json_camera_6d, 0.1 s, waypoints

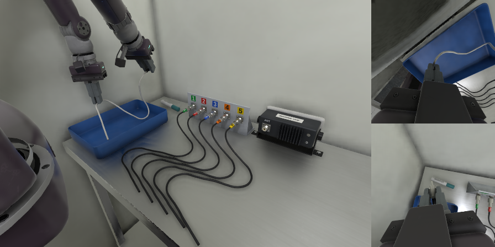R -140 -215 754, 24 40 88, 95 10 -30, 17. L -307 -83 679, 6 87 49, 100 -8 2, 4. Base. Camera 373, -6 -86 -50
{"right": {"position": [-0.140, -0.215, 0.754], "rotation": [0.212, -0.911, 0.354, 0.947, 0.103, -0.305], "gripper": 0.017}, "left": {"position": [-0.307, -0.083, 0.679], "rotation": [-0.059, -0.489, 0.870, 0.996, -0.082, 0.022], "gripper": 0.004}, "base": [0.000, 0.000, 0.000]}

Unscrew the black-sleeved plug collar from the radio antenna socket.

{"right": {"position": [-0.147, -0.188, 0.769], "rotation": [0.186, -0.907, 0.377, 0.960, 0.086, -0.266], "gripper": 0.000}, "left": {"position": [-0.302, -0.006, 0.722], "rotation": [-0.118, -0.493, 0.862, 0.991, -0.114, 0.070], "gripper": 0.000}, "base": [0.000, 0.000, 0.000]}
